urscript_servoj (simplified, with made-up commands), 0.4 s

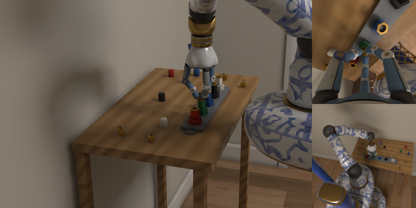R joints -59 54 -83 135 67 61 108, 376 -37 71, 1 0 -100, -100 -8 -1, 10, tips 0 -13 146, 14 4 146, -8 9 145. Torso joints 511. Base. Camera -12 1306 625, 34 -86 -38, -93 -35 -3
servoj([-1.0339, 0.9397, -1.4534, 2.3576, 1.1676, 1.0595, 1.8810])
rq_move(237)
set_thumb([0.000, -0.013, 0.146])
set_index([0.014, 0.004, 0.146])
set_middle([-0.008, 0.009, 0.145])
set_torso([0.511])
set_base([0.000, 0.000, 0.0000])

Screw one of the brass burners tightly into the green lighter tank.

servoj([-1.0298, 0.9266, -1.4459, 2.3568, 1.1594, 1.0481, 1.8213])
rq_move(255)
set_thumb([0.001, -0.006, 0.142])
set_index([0.003, 0.002, 0.141])
set_middle([-0.002, 0.002, 0.141])
set_base([0.000, 0.000, 0.0001])
